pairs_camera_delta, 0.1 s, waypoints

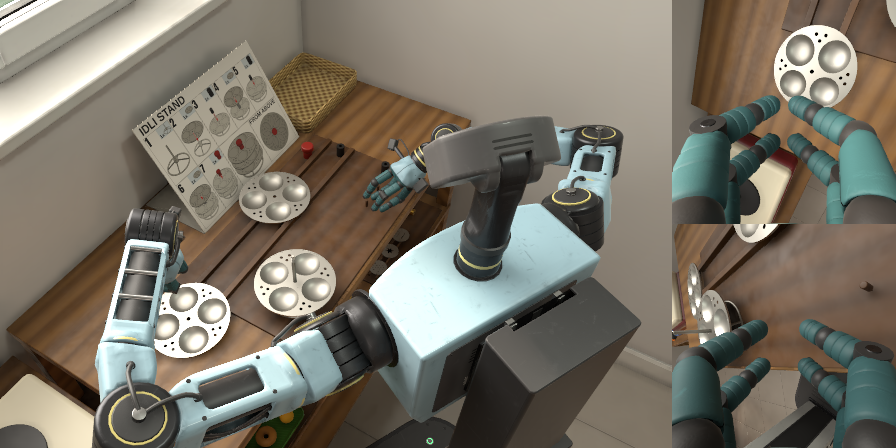R 95 -54 1418, -70 61 37, 50 4 87, 24, tips 19 -20 131, 19 20 131, -19 20 131, -19 -20 131. L -321 94 1088, -23 37 90, 93 35 9, 6, tips 19 11 131, 19 -11 131, -19 -11 131, -19 11 131. Base. Camera 1127, 0 -66 -75

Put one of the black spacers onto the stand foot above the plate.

R: position x=+20 y=-69 z=+50 rotation rx=+15.5 ry=+5.7 rz=-8.1 grip=+1 index index_x=+0 index_y=+1 index_z=+0 middle middle_x=+0 middle_y=+1 middle_z=+1 ring ring_x=+0 ring_y=-1 ring_z=+0 | L: position x=+0 y=+0 z=+1 rotation rx=+0.3 ry=+0.4 rz=-0.1 grip=+1 thumb thumb_x=+0 thumb_y=+1 thumb_z=+0 index index_x=+0 index_y=+0 index_z=+0 middle middle_x=+0 middle_y=+0 middle_z=+0 | base forward=+0 left=+0 turn_left=+0.0
